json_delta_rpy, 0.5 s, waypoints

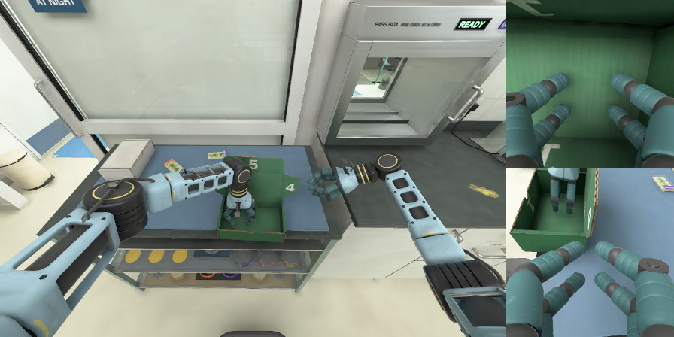R 539 -213 1028, 11 83 -55, 99 -7 9, 10, tips 19 -13 131, 19 13 131, -19 13 131, -19 -13 131. L 491 45 907, -15 0 -99, 2 100 0, 40, tips 19 28 131, 19 -28 131, -19 -28 131, -19 28 131. Base. Head 0 45. Camera 129 0 1528, 71 0 -71, 0 -100 0

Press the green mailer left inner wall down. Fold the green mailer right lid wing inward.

{"right": {"position": {"x": 18.9, "y": 52.1, "z": 3.8}, "rotation": {"roll": 9.1, "pitch": 4.5, "yaw": -1.7}, "grip": 0.12, "thumb": {"thumb_x": 0.0, "thumb_y": -2.0, "thumb_z": 0.0}, "index": {"index_x": 0.0, "index_y": 2.0, "index_z": 0.0}, "middle": {"middle_x": 0.0, "middle_y": 3.0, "middle_z": 0.0}, "ring": {"ring_x": 0.0, "ring_y": -2.0, "ring_z": 0.0}}, "left": {"position": {"x": -5.1, "y": 0.7, "z": -16.7}, "rotation": {"roll": 0.4, "pitch": 2.3, "yaw": -0.2}, "thumb": {"thumb_x": 0.0, "thumb_y": 0.1, "thumb_z": 0.0}, "index": {"index_x": 0.0, "index_y": 0.2, "index_z": 0.3}, "middle": {"middle_x": 0.0, "middle_y": -26.1, "middle_z": 0.5}, "ring": {"ring_x": 0.0, "ring_y": 9.1, "ring_z": 2.8}}, "base": {"forward": -0.1, "left": 0.0, "turn_left": 0.0}, "head": {"pan": 0.0, "tilt": -0.1}}
